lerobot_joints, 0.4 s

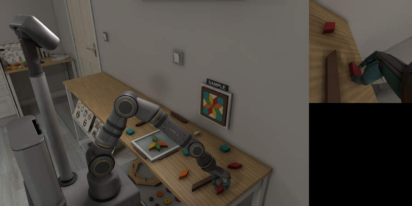R joints 12 24 -27 111 -11 10 30, 444 -307 20, 2 -3 -100, 59 -80 4, 14, tips 12 19 105, 13 54 105, 6 36 60. Torso joints 439. Base. Camera -151 -742 764, 49 75 -44, 82 -57 -5
{"j1.pos": 12.1, "j2.pos": 24.3, "j3.pos": -27.0, "j4.pos": 110.7, "j5.pos": -11.2, "j6.pos": 10.4, "j7.pos": 30.3, "grip.pos": 17, "thumb_x.pos": 12.3, "thumb_y.pos": 18.7, "thumb_z.pos": 104.7, "index_x.pos": 12.5, "index_y.pos": 54.4, "index_z.pos": 105.4, "middle_x.pos": 5.8, "middle_y.pos": 36.2, "middle_z.pos": 59.9, "t1.pos": 439.5, "forward.pos": 0.0, "left.pos": 0.0, "turn_left.pos": 0.0}

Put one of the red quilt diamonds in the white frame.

{"j1.pos": 11.6, "j2.pos": 22.5, "j3.pos": -27.4, "j4.pos": 110.6, "j5.pos": -11.6, "j6.pos": 12.3, "j7.pos": 30.1, "grip.pos": 0, "thumb_x.pos": 12.5, "thumb_y.pos": 29.0, "thumb_z.pos": 103.0, "index_x.pos": 13.7, "index_y.pos": 45.0, "index_z.pos": 103.9, "middle_x.pos": 5.8, "middle_y.pos": 36.2, "middle_z.pos": 55.3, "t1.pos": 439.5, "forward.pos": 0.0, "left.pos": 0.0, "turn_left.pos": 0.0}
